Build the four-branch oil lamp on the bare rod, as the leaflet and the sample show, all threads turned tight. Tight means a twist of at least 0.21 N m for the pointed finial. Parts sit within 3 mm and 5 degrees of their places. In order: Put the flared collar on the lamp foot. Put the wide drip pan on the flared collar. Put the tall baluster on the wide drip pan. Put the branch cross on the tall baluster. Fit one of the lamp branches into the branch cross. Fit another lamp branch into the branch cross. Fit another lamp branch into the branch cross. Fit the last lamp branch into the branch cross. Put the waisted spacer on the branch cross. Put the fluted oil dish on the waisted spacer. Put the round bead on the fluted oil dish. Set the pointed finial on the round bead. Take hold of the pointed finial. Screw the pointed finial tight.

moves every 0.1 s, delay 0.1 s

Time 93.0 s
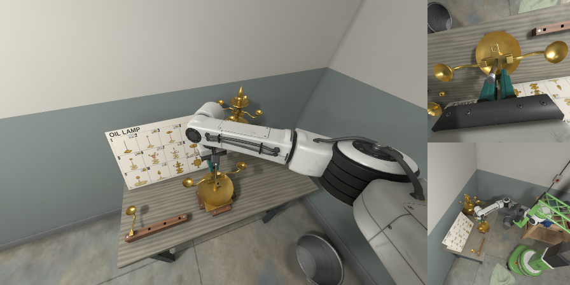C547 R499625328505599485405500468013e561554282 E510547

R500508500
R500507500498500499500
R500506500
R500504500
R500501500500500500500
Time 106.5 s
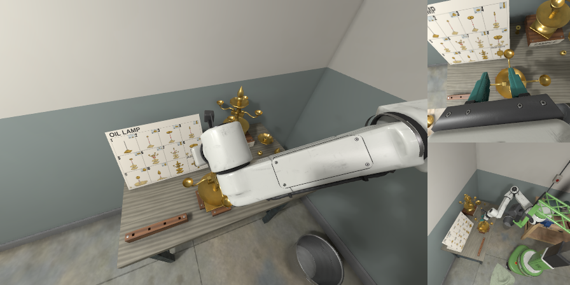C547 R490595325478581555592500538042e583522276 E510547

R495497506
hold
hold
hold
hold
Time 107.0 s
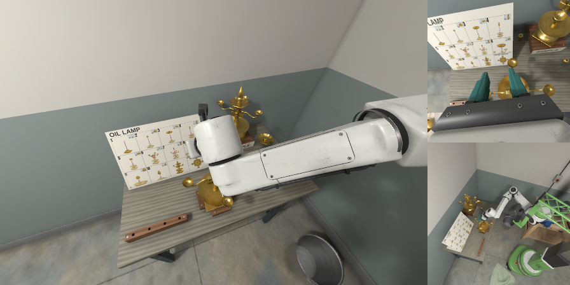C547 R487593329476578557592500539042e581523278 E510547

B501500500
B505500500
B510499500
B514499500
B517499500
B521499500
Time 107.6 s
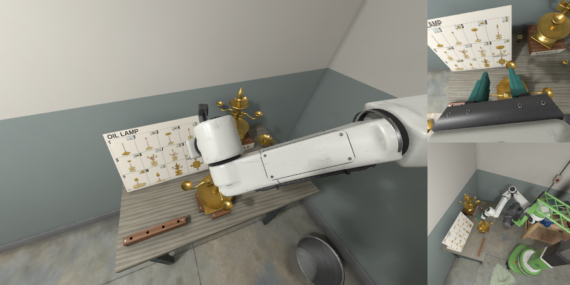C547 R487593329476578557592500539042e581523278 E510547

B525498500
B528498501
B530498501
B533498500
B535498500
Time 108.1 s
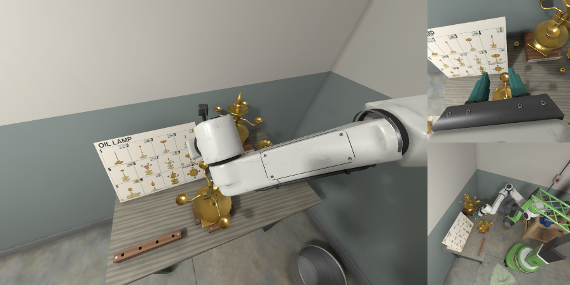C547 R487593329476578557592500539042e581523278 E510547

B536498500
B537497500
B538497501
B539498501
B538498500
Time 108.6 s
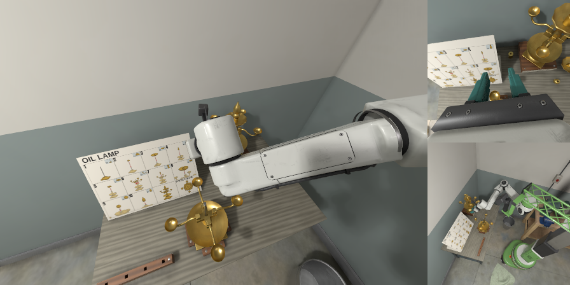C547 R487593329476578557592500539042e581523278 E510547

B537497500
B536497500
B535498500
B533498501
B530498501
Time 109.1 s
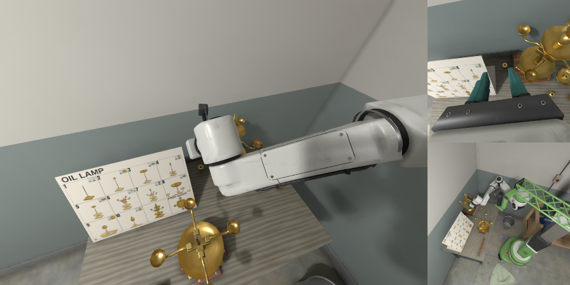C547 R487593329476578557592500539042e581523278 E510547

B527498500
B524498500
B521499500
B517499500
B513499500
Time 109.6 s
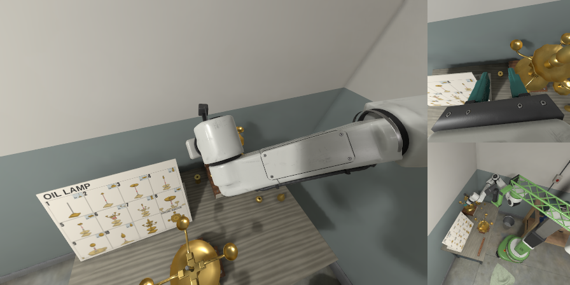C547 R487593329476578557592500539042e581523278 E510547

B509499500
hold
hold
hold
R496509500501500500500
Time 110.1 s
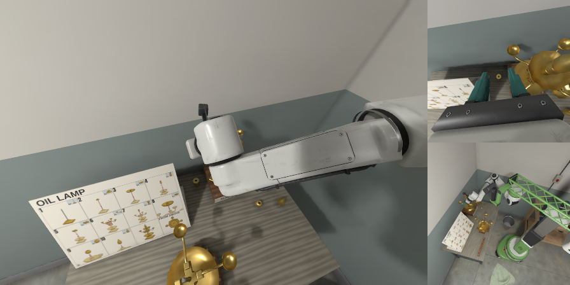C547 R487593329476578557592500539042e581523278 E510547

R490520500502500501500
R483533499503499502500
R477541499505499502500
R469545496506498502500
R465543495506498503500
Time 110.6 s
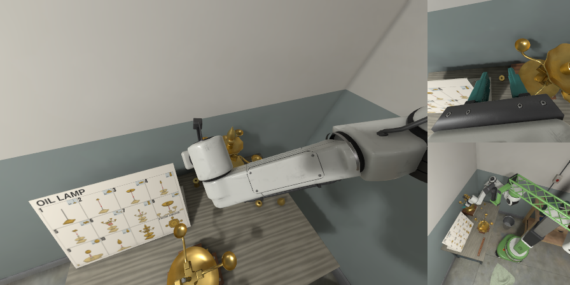C547 R480606329474575560592500540042e576536280 E510547

R470545497506499503500
R480548501506499503500
R496552506505499502500
R509552510504499502500
R516551513503499502500
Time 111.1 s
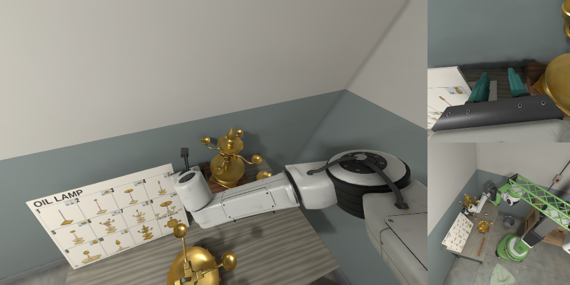C547 R468630329469568567591500542042e565561279 E510547

R517549512503499502500
R514538509
R509526506
R505512504501500500500
R502505501
